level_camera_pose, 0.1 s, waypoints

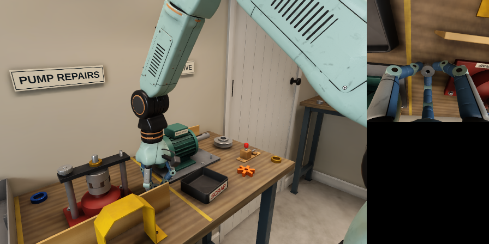R -89 371 524, -1 100 -1, -96 -1 -28, 23, tips 0 -20 146, 17 10 145, -17 10 145. Base. Camera 390, -1 31 95, 100 2 0
R478593381499600499404499472023t500500500i500500500m500500500 B500500500

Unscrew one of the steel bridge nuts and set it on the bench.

R478594381499600500404499471009t500510496i487493494m513491493 B500501500
